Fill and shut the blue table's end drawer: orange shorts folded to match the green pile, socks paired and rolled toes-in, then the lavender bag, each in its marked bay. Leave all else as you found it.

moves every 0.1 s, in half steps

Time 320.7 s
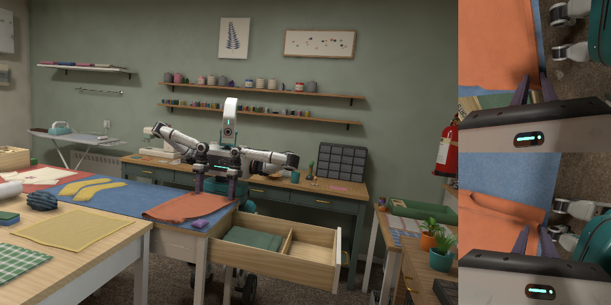C510 R464645699497600491534509594029e398561733 L512645682497600491534509594029e585581663

R495504495498500501500 L500506494496500501500
R496506493495500503490 L498506491496500501490
R496506493493500502500 L498506491494500500500
R497506495495500503494 L500506494493500502494
R495506495495500503494 L500506494493500502494
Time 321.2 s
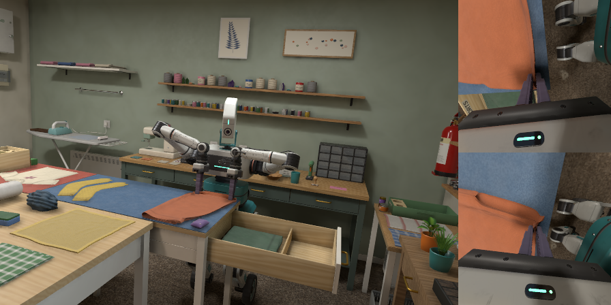C510 R463645697495599485534516593010e399560734 L511645680494599485534516593009e585581664

R497506495495500503495 L500508494496500501495
R497508495498500501495 L499508496498500500495
R497508497502500500495 L501508496500500498495
hold
hold
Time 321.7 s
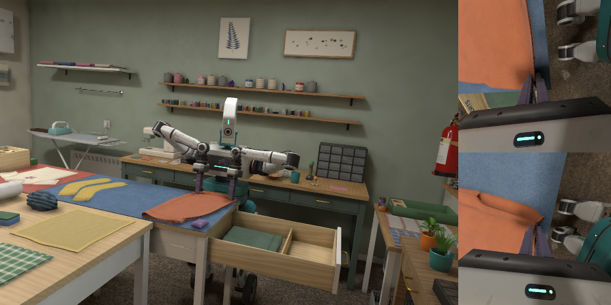C510 R463645697495599484533517593009e399560734 L511645680494599484534517593009e585581664

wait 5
R497500497 L501500496
R495492495 L500492494
R496482493502502500500 L498482493502498499500
R496472493 L498472493
R496468491502500500500 L498470491
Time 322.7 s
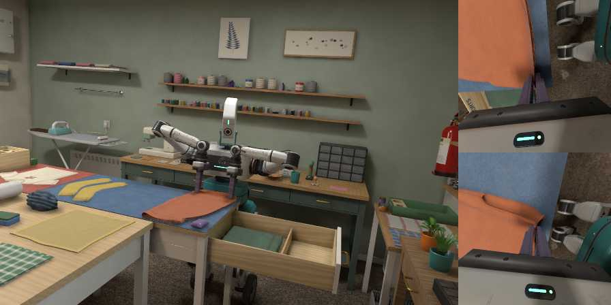C510 R463642696495599485534516593009e398559735 L511642679495599485533516593008e585579664

R496470491502500500500 L498472491502500499500
R498476493502500500500 L500476494
R499484496502500500500 L499482496
R499492498
hold
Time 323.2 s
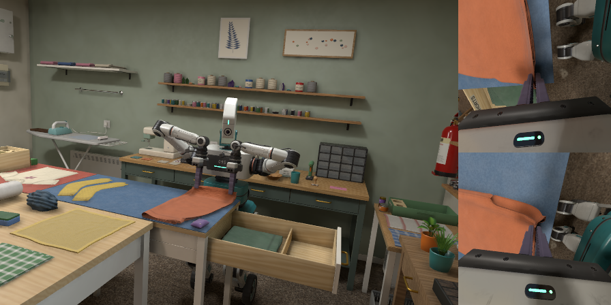C510 R462635694495599487534514593009e398558735 L510635677495599486533514593007e585578665

R500500500
hold
R500500500 L500500500
R499494498 L499494498
R498486493 L498486493
R496478491 L496478491502500499500
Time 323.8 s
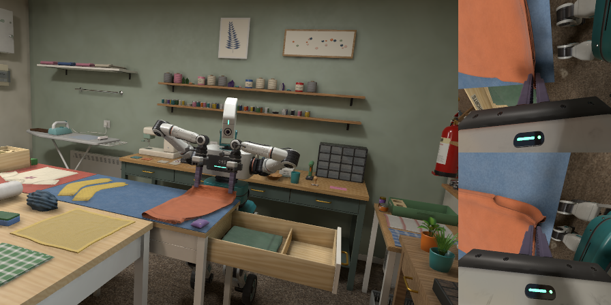C510 R461633693495599487534514593009e399558736 L510633676496599487533514593007e585577665

R497472489502500499500e502492507 L495472486
R496466484 L494466482
R493462480 L493462480502500500500e495484505
R491462477502500499500 L491462477e493484504
R492464475 L492464475502500499500e489486503
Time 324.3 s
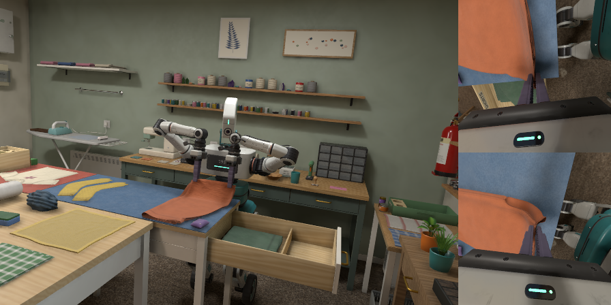C510 R460623688496599489534511593009e399557737 L508623671496599489533512594007e583574666

R492466473 L490466473
R492466473500500500500 L490466473502500500500
R490468473502500500500 L490468473
R489470470502500499500 L489470470500500498500e486482505
R488470466 L487470468500500498500e485472511
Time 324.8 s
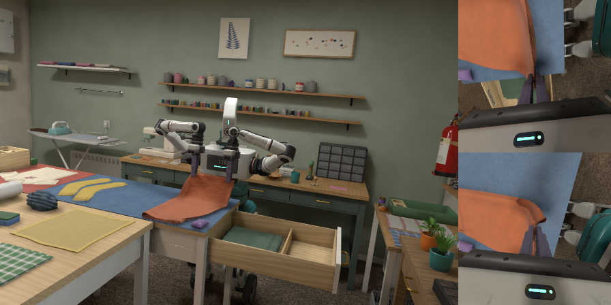C510 R457614680497600491534509594009e402556734 L505614663497600491534509594007e579570666

R488472466500500500500 L488470466502500500500e485476509
R488474464502500500500 L488474464502500500500e483478508
R487476462 L487476462e479476509
R485480461502500500500 L485478461500500500500e476484504
R485482461 L487482462e473492499
